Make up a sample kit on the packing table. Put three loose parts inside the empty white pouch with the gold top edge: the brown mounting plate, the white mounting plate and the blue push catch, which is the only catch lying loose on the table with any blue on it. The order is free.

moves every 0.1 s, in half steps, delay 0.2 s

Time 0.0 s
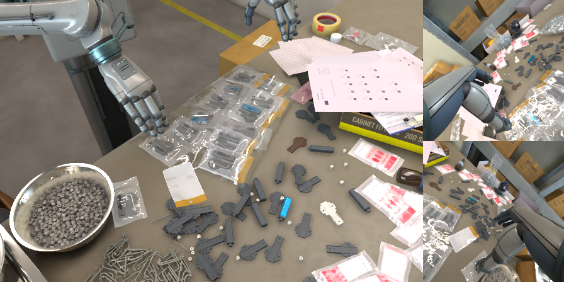C548 R459635393499600500574501433093t515490622i521603619m504605623r487605619l472601598e353584407 L527621449501600500426501568093t515510622i521397619m504395623r487394619l472398598e512603549

hold
Rm500499500
Ri498500500m500485501r500493502l500498501
Ri496500500m500461494r500464501l501481507
Ri495500500m501442477r501442485l504457503
Rm502448466r503439464l509439482
Rm502470470r504461461l509451468
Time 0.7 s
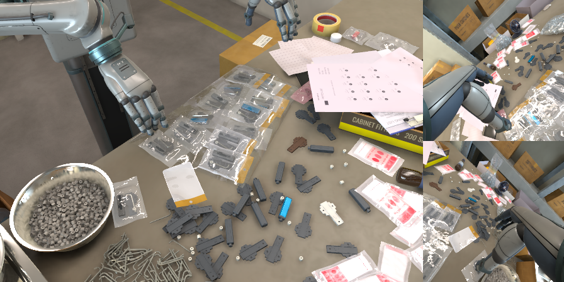C548 R459635394499600500574501433080t515490622i518603619m504567618r487571621l473582605e353584407 L527621449501600500426501568093t515510622i521397619m504395623r487394619l472398598e512603549

Ri499500500m501489483r503483472
Rm501497493l503493484
Rr500499495
R502500499l501499497
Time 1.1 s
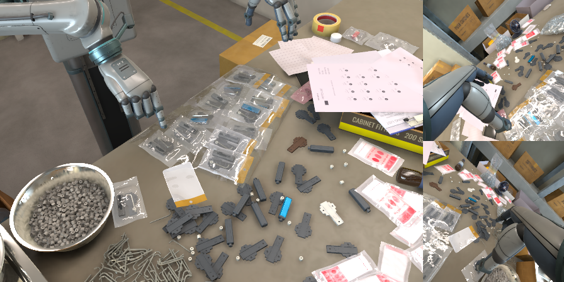C548 R459635394499600500574501433065t515490622i516603619m506537588r491532582l481534575e353584407 L527621449501600500426501568093t515510622i521397619m504395623r487394619l472398598e512603549

R507496492496500495500r500500498
R518490483491502489500
R531484471487502482500
R542476463482500475500
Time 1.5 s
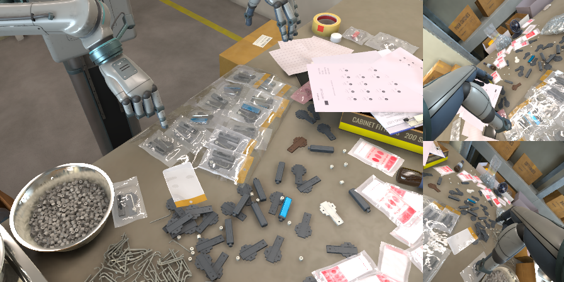C548 R460635392502600498574497433065t515490622i516603619m506536587r491532579l481532571e353584407 L527621449501600500426501568093t515510622i521397619m504395623r487394619l472398598e512603549

R552468459477500469500
R559458460472496462500e510504498
R566448466470490459500e510504498
R571442476471482456500e514510496
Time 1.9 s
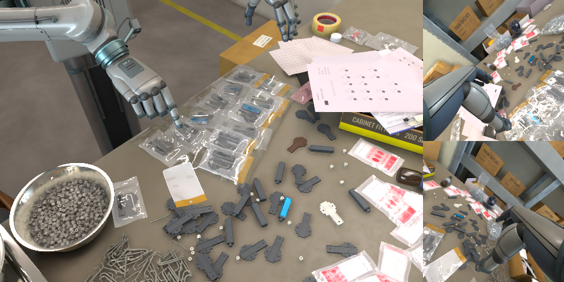C548 R471629384521596484571473435065t515490622i516603619m506536587r491532579l481532571e354586406 L527621449501600500426501568093t515510622i521397619m504395623r487394619l472398598e512603549

R569446493471474456500e513514494
R568450509473466460500e513514494
R562462531474458468500e517516494
R554480550476450476500e517520494
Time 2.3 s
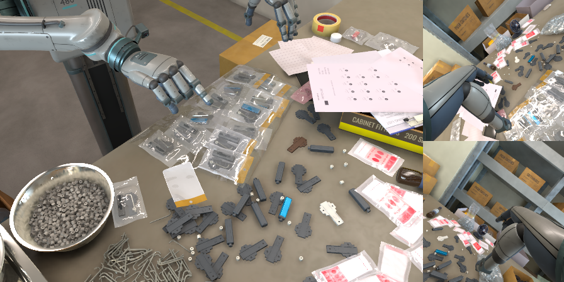C548 R487616380554579471566439456065t515490622i516603619m506536587r491532579l481532571e357587405 L527620449501600500426501568093t515510622i521397619m504395623r487394619l472398598e512603549

R543504564477446488500e516522493
R529536568479444503500e516524493
R514564564482446517500
R498590554484452532500e518520496
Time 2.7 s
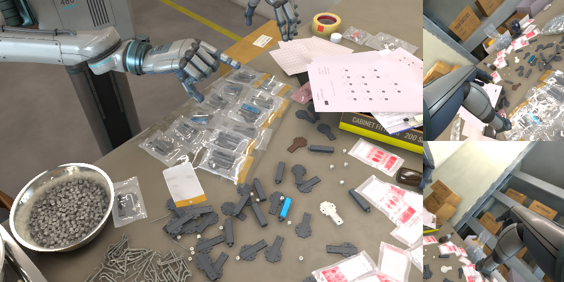C548 R499615393572568485568427497065t515490622i516603619m506536587r491532579l481532571e362591404 L527620449501600500426501568093t515510622i521397619m504395623r487394619l472398598e512603549

R483604541483458541500e518520496
R468618517483470550500e515520495
R459616497480480553500e516516497
R452610478479490556500e517514499
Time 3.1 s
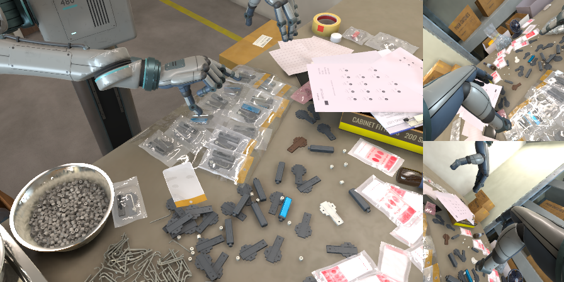C548 R496634402556582496580446526065t515490622i516603619m506536587r491532579l481532571e365594404 L527621449501600500426501568093t515510622i521397619m504395623r487394619l472398598e512604549

R448600462478498554500e515514500
R445584452476504548500e513508500
R448566449475508542500e511510499
R455550450478512534500e511508499
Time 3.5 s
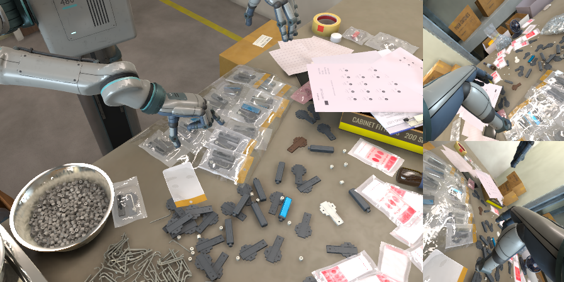C548 R484658396521596484592486537065t515490622i516603619m506536587r491532579l481532571e368598403 L527621449501600500426501568093t515510622i521397619m504395623r487394619l472398598e512603549

R464536455482512528500e507506501
R473524466485510520500e507504501
R480516476489506514500e504504500
R491506489494502507500
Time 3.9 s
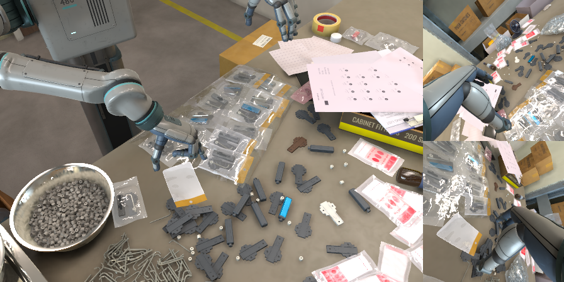C548 R474668385495595468595514529065t515490622i516603619m506536587r491532579l481532571e370600403 L527621449501600500426501568093t515510622i521397619m504395623r487394619l472398598e512603549

hold
R500500500498500501500
hold
hold
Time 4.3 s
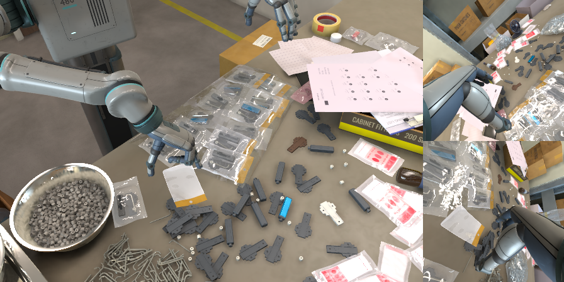C548 R472669382490593465594520527065t515490622i516603619m506536587r491532579l481532571e371601403 L527620449501600500426501568093t515510622i521397619m504395623r487394619l472398598e512603549

Lt502499501i500499499
Lt525486502i501494497m500494499r500498499
Lt552456494i503478488m500485496r499489495l498497498
Lt557427475i504471481m500467485r497478487l495492495
Lt529412457i504474480m500469483r496471479l491487489
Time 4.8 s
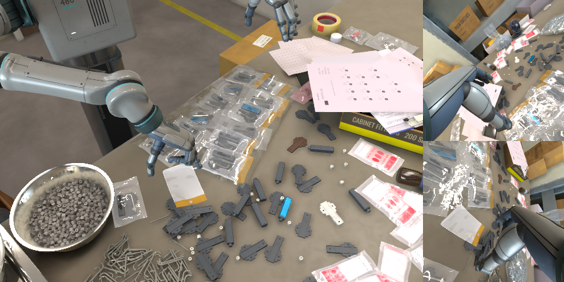C548 R472669382490593464594520527065t515490622i516603619m506536587r491532579l481532571e371600403 L527621449501600500426501568093t529503624i522393618m504392622r487393619l472398598e512603549

Lt492425457m501472479l491487487
Lt480455473l494491490
Lt488483489
Lt494499502i501504504m500511510r500504503
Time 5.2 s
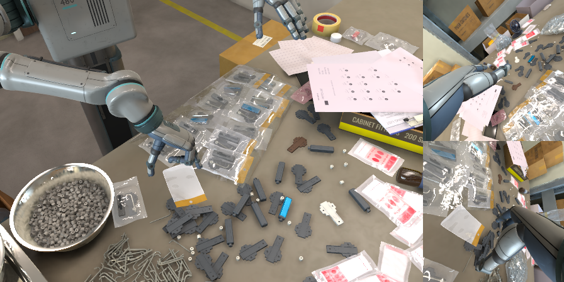C548 R472669382490593464594520527065t515490622i516603619m506536587r491532579l481532571e371600403 L527621449501600500426501568041t575417587i526364598m504358605r484366601l463386589e512603549

Lt492509512i503509509m500556526r501531519l501512510
Lt484515516i503520516m500603504r505583512l507551519
Lt477517513i502523515m501602468r507600479l516579499
Lt481513507m499565452r507576456l517572474
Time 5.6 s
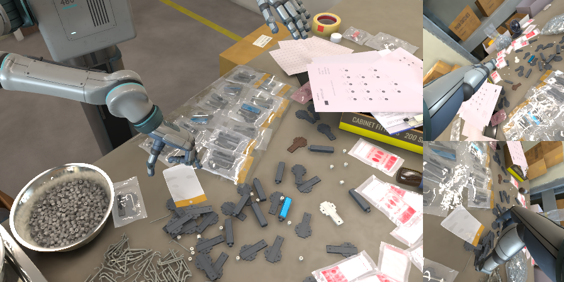C548 R472669382490593464594520527065t515490622i516603619m506536587r491532579l481532571e371600403 L527621449501600500426501568020t558402581i527367600m505368613r484371604l461384586e512603549

Lt488509504r504533462l517540467
Lt495503500r502508478l509512479
Lt499503502i500501501m501501494r500503490l502503492
Lt500502501l501501497
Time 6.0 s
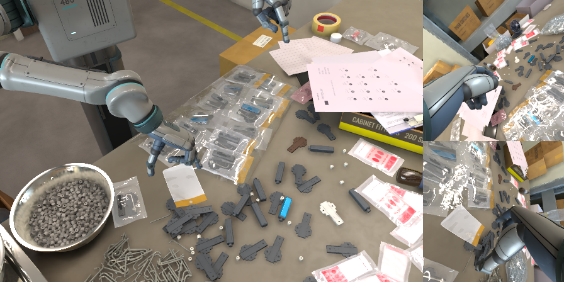C548 R472669382490593464594520527065t515490622i516603619m506536587r491532579l481532571e371600403 L527621449501600500426501568000t535419594i529389615m505470580r491471579l479467576e512603549

L504500498499498498500t500502500m500500498l501501497
L508498494497496497500l501500497
L515496489494494496500l501500497
L521496484491490495500
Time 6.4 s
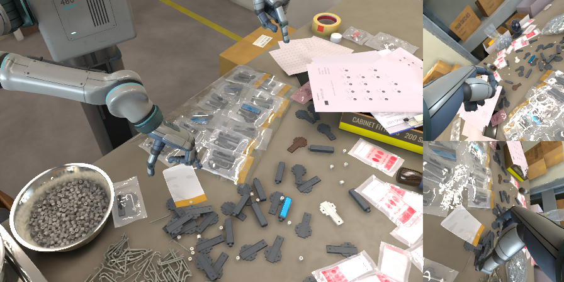C548 R472669382490593464594520527065t515490622i516603619m506536587r491532579l481532571e371600403 L528620449501600499426501567000t533422595i529390616m506471574r492474569l480471568e512603549

L528494479488486492500l501500498
L534492473486484489500
L539488469483484488500
L541486466479484488500
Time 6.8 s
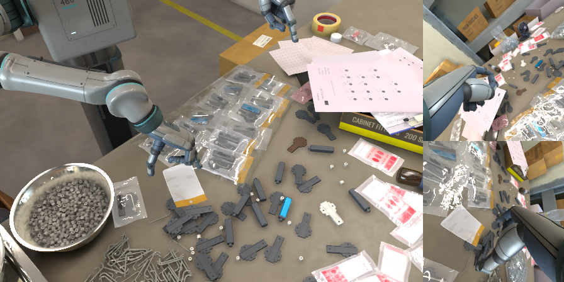C548 R472669382490593464594520527065t515490622i516603619m506536587r491532579l481532571e371600403 L532619446505600493422508561000t533422594i529390616m505471574r492474568l480471566e513602548

L542484461475484485500
L544480456471484485500
L541478450468486484500
L539476445466490483500
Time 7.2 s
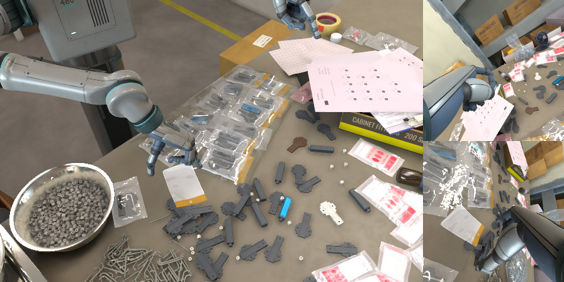C548 R472669382490593464594520527065t515490622i516603619m506536587r491532579l481532571e371600403 L543616436518596477416527547000t533422594i529390616m505471574r492474568l480471565e513598544

L533474439464494484500
L526474433462498484500
L517476426460504485500
L504480423461510487500
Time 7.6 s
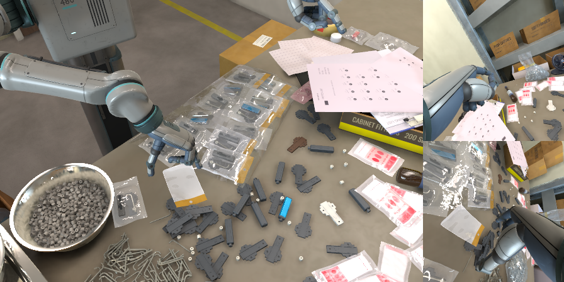C548 R472669382490593464594520527065t515490622i516603619m506536587r491532579l481532571e371600403 L550610424529586458417544533000t533422594i529390616m505471574r492474568l480471565e514596540

L492486420463518491500
L477494416465524496500e503494459
L464506416468530502500e502494457
L455512415471534504500e502498455
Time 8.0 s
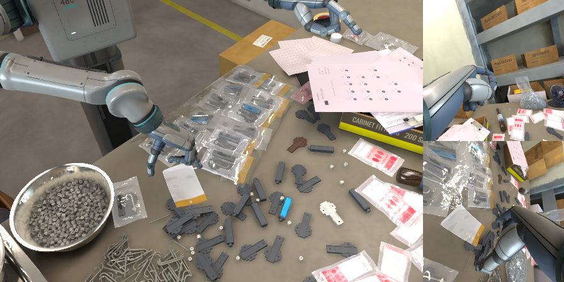C548 R472669382490593464594520527065t515490622i516603619m506536587r491532579l481532571e371600403 L551605407532568434423559525000t533422594i529390616m505471574r492474568l480471565e515594532

L458514422477536504500e501500453
L461516430484536503500e499498454
L457528434494538505500e497498451
L452544438503540507500e495500450
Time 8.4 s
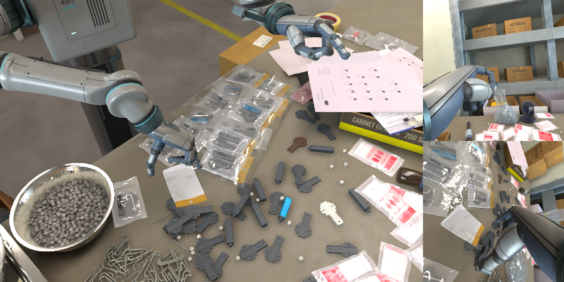C548 R472669382490593464594520527065t515490622i516603619m506536587r491532579l481532571e371601403 L542607388512553416429563530000t533422594i529390616m505471574r492474568l481471565e515593522

L451558441511540506500e492500444
L455570450520534506500e490502445
L458584460529528506500e488504446
L467594471536522508500
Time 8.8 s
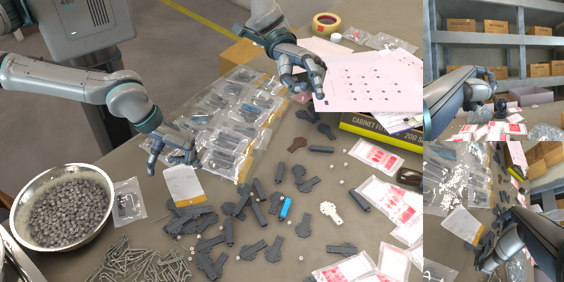C548 R472669382490593464594520527065t515490622i516603619m506536587r491532579l481532571e371600403 L531616374485555418438560551000t533422594i529390616m505471574r492474568l481471565e513592511

L477600480543514507500e485508448
L488604488546506505500e482510447
L503602497547498503500e481512449
L513594505546490499500e480510452
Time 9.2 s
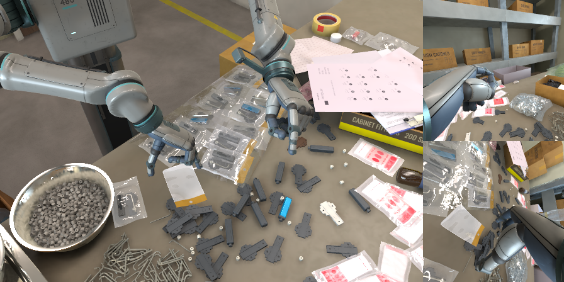C548 R472669382490593464594520527065t515490622i516603619m506536587r491532579l481532571e371600403 L523636368469573439446540574000t533422594i529390616m505471574r492474568l481471565e511594499

L522586510543484493500e479510455
L530576513540478491500e478512457
L537564514534474489500e479514459
L542552514530472484500e478514462
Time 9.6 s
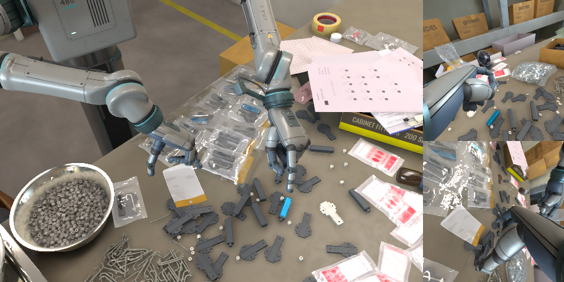C548 R472669382490593464594520527065t515490622i516603619m506536587r491532579l481532571e371600403 L525659369473590465442513580000t533422594i529390616m505471574r492474568l481471565e507597488

L543542513527470481500e477516464
L543530513521470479500e479516468
L540520510515472480500e480516472
L537512509511474480500e482514475
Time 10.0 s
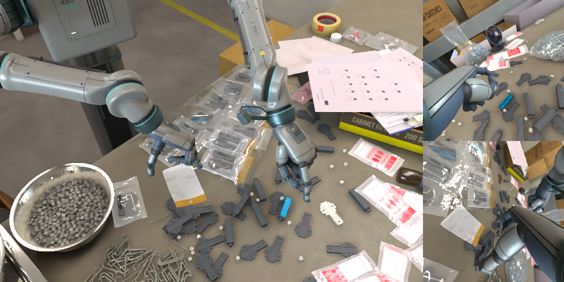C548 R472669382490593464594520527065t515490622i516603619m506536587r491532579l481532571e371600403 L535671373488598483427503568000t533422594i529390616m505471574r492474568l481471565e502601480

L534506507508476479500e481512478
L528502505504478480500e485514482
L524498504502482481500e489512485
L520496504501486484500e492510486
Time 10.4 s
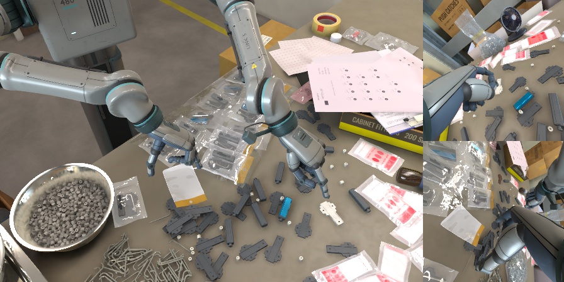C548 R472669382490593464594520527065t515490622i516603619m506536587r491532579l481532571e371600403 L544674376505599492416509553000t533422594i529390616m505471574r492474568l481471565e498604474

L515496504501488488500
L510496502500492491500
L506496499499496494500
hold
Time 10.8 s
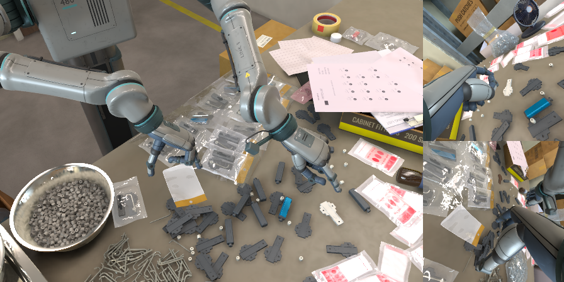C548 R472669382490593464594520527065t515490622i516603619m506536587r491532579l481532571e371600403 L549673377519598494411519542000t533422594i529390616m505471574r492474568l481471565e496606471

hold
hold
R500506500e500508500 L500508500e500508500
R500522500e500522500 L500522500e500522500
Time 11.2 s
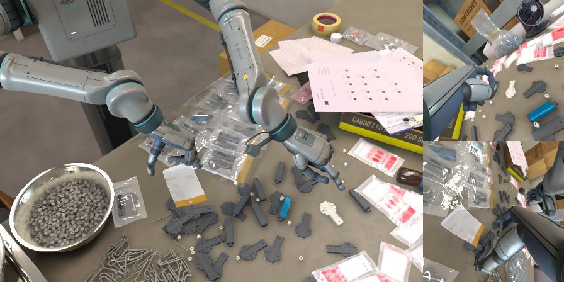C548 R472669382490593464594520527065t515490622i516603619m506536587r491532579l481532571e371600403 L550673377521598494411521541000t533422594i529390616m505471574r492474568l481471565e496606471

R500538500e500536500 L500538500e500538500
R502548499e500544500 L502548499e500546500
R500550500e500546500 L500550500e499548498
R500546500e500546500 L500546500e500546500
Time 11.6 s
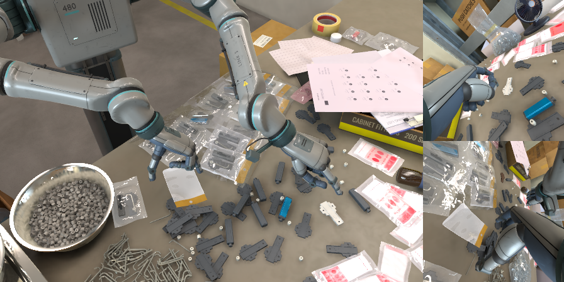C548 R472675382490593464594520527065t515490622i516603619m506536587r491532579l481532571e371605403 L550679377520598494411521541000t533422594i529390616m505471574r492474568l481471565e496611471

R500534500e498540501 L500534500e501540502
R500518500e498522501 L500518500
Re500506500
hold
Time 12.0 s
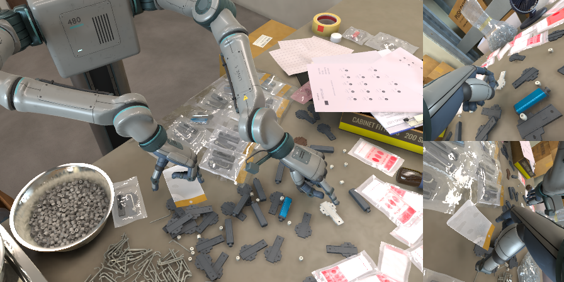C548 R472685382490593464594520527065t515490622i516603619m506536587r491532579l481532571e371615403 L550688377520598494411521541000t533422594i529390616m505471574r492474568l481471565e496621471

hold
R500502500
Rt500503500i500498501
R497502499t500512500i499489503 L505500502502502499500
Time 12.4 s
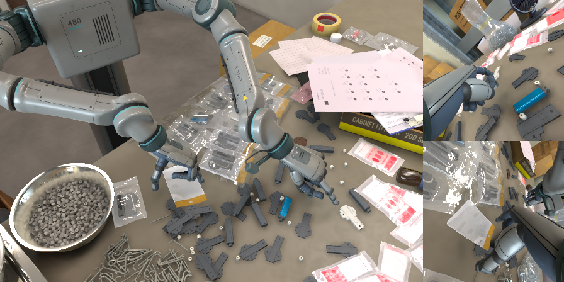C548 R472684382490593464594520527065t515490622i516603619m506536587r491532579l481532571e371615403 L550688376521598494411521541000t533422594i529390616m505471574r492474568l481471565e496622471

R494504501t500512500 L511500504504504498500
R491506500t500510499i500490502 L520502504508508498500
R488508499t500509494i500493497 L527504505510512498500
R488510499t500504497 L531506506511514495500
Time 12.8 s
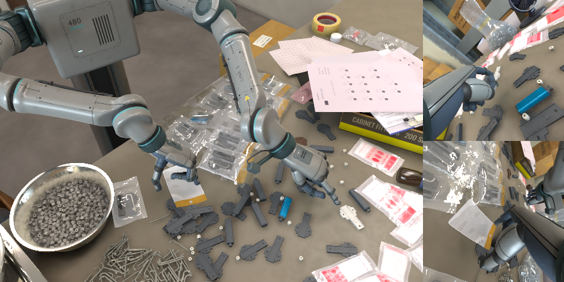C548 R471685383490593464594520527049t515501622i515594621m506536587r491532579l481532571e370615403 L551688377521598496412521544000t533422594i529390616m505471574r492474568l481471565e496622471

R488512499t500502497i500496494 L531506506511514495500
R493514499t500502499i500498499 L528508505512514497500
R497514499502502499500t500509502i501491501m500499498r500499497l501500498 L525512506512514497500
R500514500t500501498i500500498m499500500r500500499l501500500 L518516505509512496500
